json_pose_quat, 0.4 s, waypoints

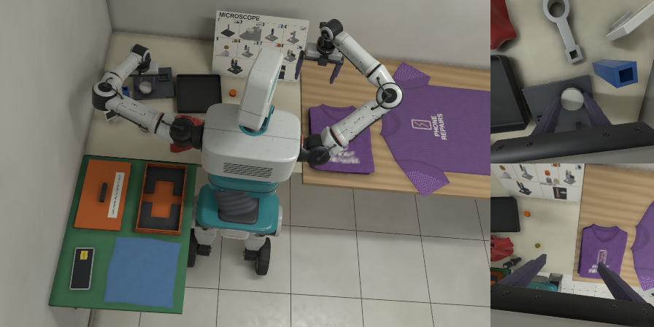R 377 -227 362, 0 0 -100, 0 -100 0, 128. L 464 475 43, 12 2 -99, -18 98 0, 54. Base. Camera -817 94 1789, 48 -5 -88, 8 -99 10
{"right": {"position": [0.377, -0.227, 0.362], "rotation": [0.000, -1.000, 0.000, 0.000], "gripper": 0.128}, "left": {"position": [0.464, 0.475, 0.043], "rotation": [0.060, -0.090, 0.994, 0.004], "gripper": 0.054}, "base": [0.000, 0.000, 0.000]}

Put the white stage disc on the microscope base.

{"right": {"position": [0.377, -0.226, 0.362]}, "left": {"position": [0.464, 0.475, 0.035], "rotation": [0.065, -0.090, 0.994, 0.005], "gripper": 0.044}}
